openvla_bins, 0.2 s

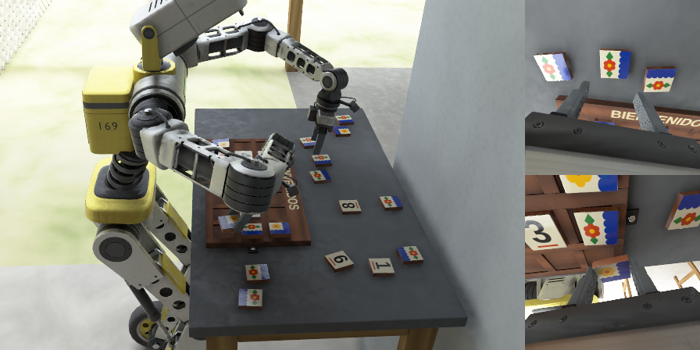R -64 107 1384, -48 80 37, 26 53 -81, 50. L 159 -93 1707, -19 82 54, -1 55 -84, 70. Base. Camera 1740, 4 -84 -55

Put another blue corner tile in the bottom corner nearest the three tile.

116 129 141 127 150 143 95 144 134 134 130 107 109 162 128 128 128
